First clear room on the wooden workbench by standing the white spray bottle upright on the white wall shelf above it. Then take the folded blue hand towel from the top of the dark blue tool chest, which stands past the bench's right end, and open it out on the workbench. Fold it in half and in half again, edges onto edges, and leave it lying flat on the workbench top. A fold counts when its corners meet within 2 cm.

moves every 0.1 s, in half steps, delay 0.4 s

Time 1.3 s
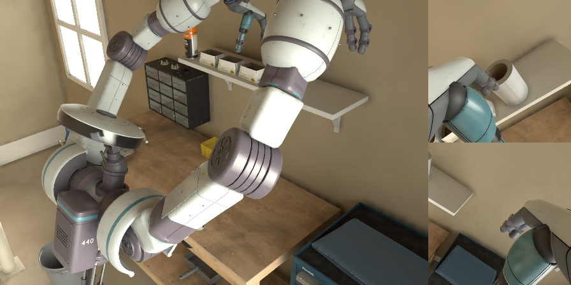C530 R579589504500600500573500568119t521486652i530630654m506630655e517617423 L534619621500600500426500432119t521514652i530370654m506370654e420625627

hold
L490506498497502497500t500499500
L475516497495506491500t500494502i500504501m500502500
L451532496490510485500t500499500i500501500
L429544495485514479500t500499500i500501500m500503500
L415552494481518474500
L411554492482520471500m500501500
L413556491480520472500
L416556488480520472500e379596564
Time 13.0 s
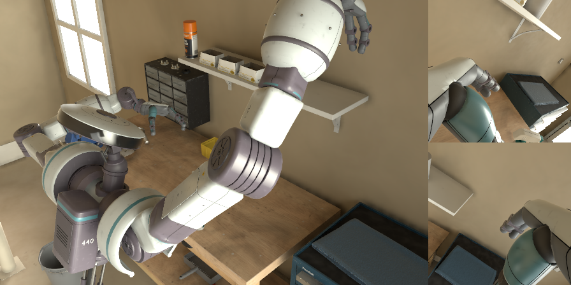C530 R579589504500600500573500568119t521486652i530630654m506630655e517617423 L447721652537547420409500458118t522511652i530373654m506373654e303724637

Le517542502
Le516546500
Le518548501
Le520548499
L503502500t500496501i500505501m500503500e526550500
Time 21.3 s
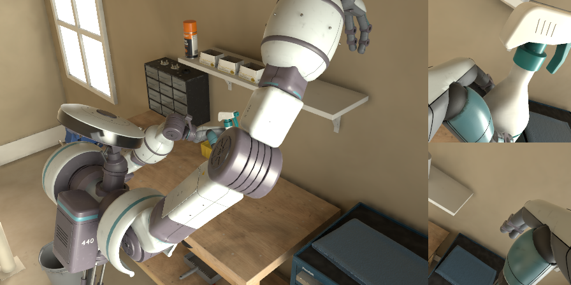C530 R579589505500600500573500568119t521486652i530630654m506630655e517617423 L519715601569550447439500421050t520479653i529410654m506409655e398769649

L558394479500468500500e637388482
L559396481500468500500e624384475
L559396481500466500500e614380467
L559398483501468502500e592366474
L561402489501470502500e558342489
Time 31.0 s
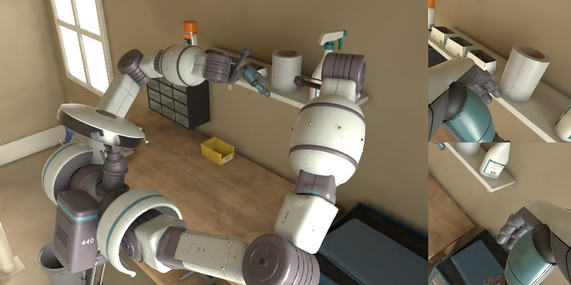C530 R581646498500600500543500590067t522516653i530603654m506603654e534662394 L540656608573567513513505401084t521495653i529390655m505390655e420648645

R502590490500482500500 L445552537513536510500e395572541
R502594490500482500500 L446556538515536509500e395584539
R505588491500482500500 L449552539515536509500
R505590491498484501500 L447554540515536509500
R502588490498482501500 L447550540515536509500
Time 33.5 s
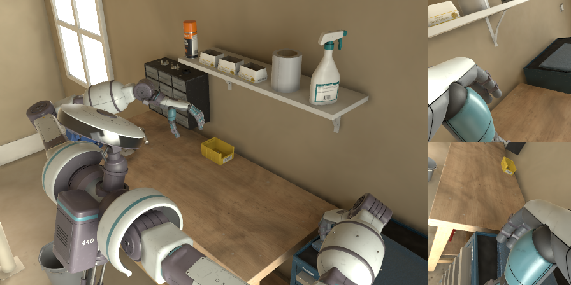C530 R594749505498600501470499596072t522512653i530604655m506604654e542694391 L467721649529593478404528490084t521495653i529390655m505390655e316703649

R536536574503486500500 L454548535515534509500
R537538571503484500500 L451550532516536510500
R537540571503484500500 L448554531514536511500
R536542574503484500500 L450552533513536510500
R538542575503484500500e541524593 L451554535515536509500
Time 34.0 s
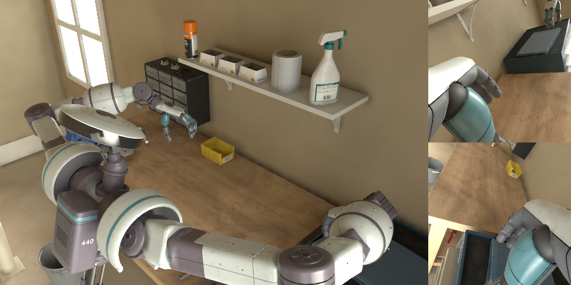C530 R601757518498600502461497592072t522512653i530604655m506604654e550678408 L458732655519596481404522514084t521495653i529390655m505390655e314704648

R538542575504484499500e539546587 L451556535516536510500e504506502
R535540569504486499500e533552579 L453552531514534511500e507498505
R532532562502488499500e525542575 L459544526513530510500
R523528548502490499500e518526567 L466536522511524507500
R515520534502494499500 L476526514508516507500
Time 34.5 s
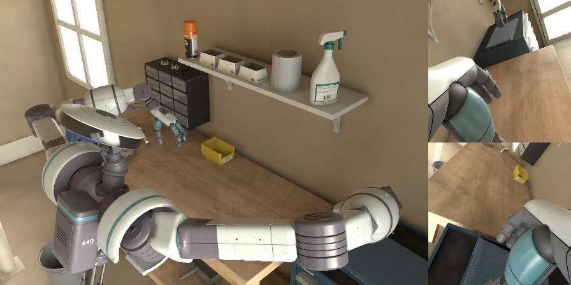C530 R611768539496600504447494585072t522512653i530604655m506604654e565680438 L443747665507599491413511549084t521495653i529390655m505390655e314706648

R509510521502496499500 L485514510504508505500
hold
hold
L500500497
hold
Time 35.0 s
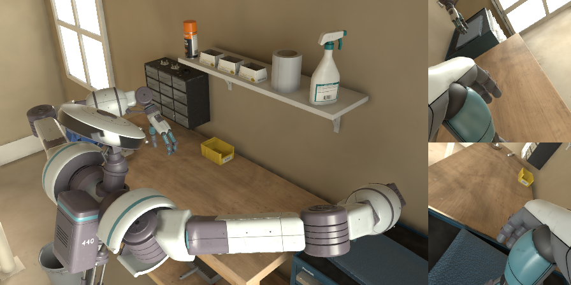C530 R617775552495600505440493580072t522512653i530604655m506604654e569686453 L434756671500600499425501567084t521495653i529390655m505390655e315706649

hold
hold
R500500500
L500500500
hold
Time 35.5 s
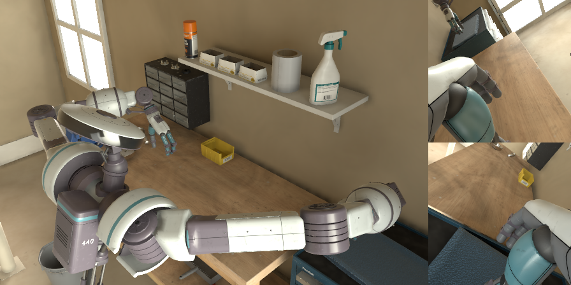C530 R618775552496600506439493579072t522512653i530604655m506604654e569686453 L434756671500600500426500567084t521495653i529390655m505390655e315706649

hold
R492496483502504499500
R480490465502510496500
R463480435505516493500 L500500500502502499500
R451472417508520491500
R443470404510522490500 L499498496
R443470407510522490500
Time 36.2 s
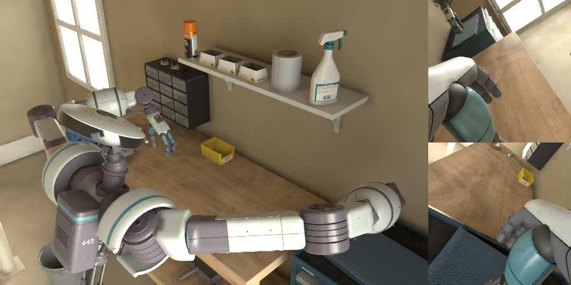C530 R617775550497600506441493580072t522512653i530604655m506604654e568685447 L434757671500600499426500567084t521495653i529390655m505390655e315706649

R445472413509522492500 L500500500
R446474418508522494500
R450476422508520494500
R454478427507518492500
R459480433505516493500
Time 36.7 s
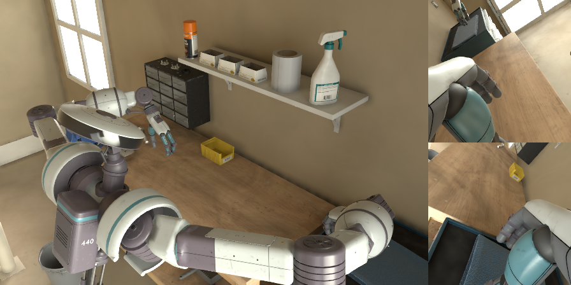C530 R605768530507599512456493589072t522512653i530604655m506604654e554688409 L434757671500600500426500568084t521495653i529390655m505390655e315706649

R466482445503514495500e437604441
R477488459503510497500e452566459
R489494480e476530483
R497504493498502501500e495510497
hold
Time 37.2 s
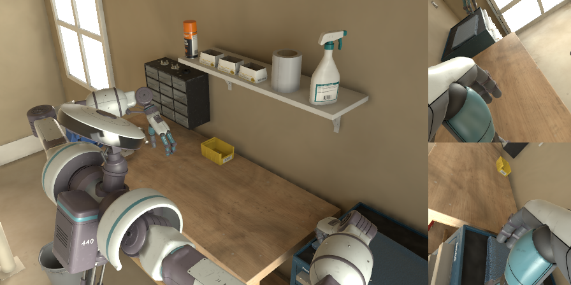C530 R594763513516597516469490595072t522512653i530604655m506604654e537711386 L433757671500600500426500568084t521495653i529390655m505390655e315706649

hold
hold
R500498500
Re501514504
Re499528506
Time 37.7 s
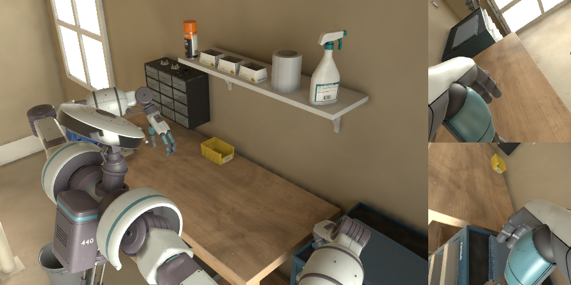C530 R591762507518597516474489596072t522512653i530604655m506604654e531721381 L434757671500600500426500568084t521495653i529390655m505390655e315706649

Re501530507
Re501528507
R500502500e499532506
Re500536510
Re500542513
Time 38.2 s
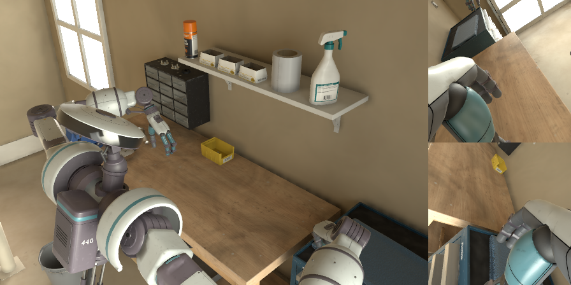C530 R591761507518597516474489596072t522512653i530604655m506604654e531724381 L434756671500600500426500568084t521495653i529390655m505390655e315706649

Re499546514
Re500546516
R498502501e499550518
Re499554521
Re499556524
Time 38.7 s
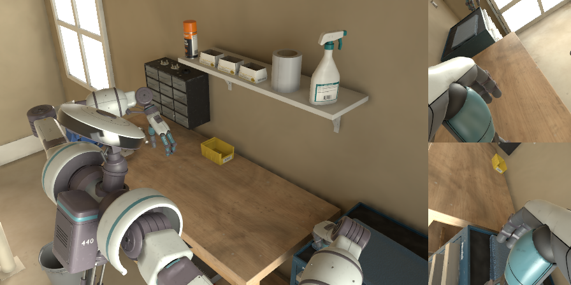C530 R591761507518597516474489596072t522512653i530604655m506604654e531732383 L434757671500600500426500568084t521495653i529390655m505390655e315706649

R500502500e500558528
Re500558531
R501500502e500554531
Re501532520
hold
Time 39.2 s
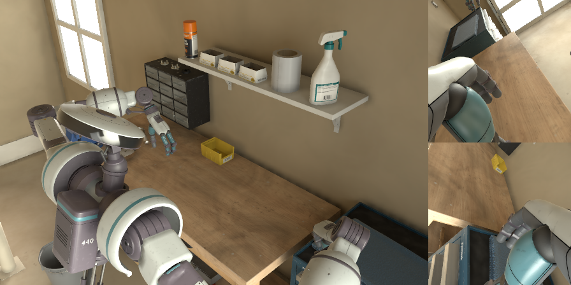C530 R591761507518597516474489596072t522512653i530604655m506604654e530745388 L434757671500600500426500568084t521495653i529390655m505390655e315706649

R500498500
hold
hold
R503502503500498500500
R509506518498494501500
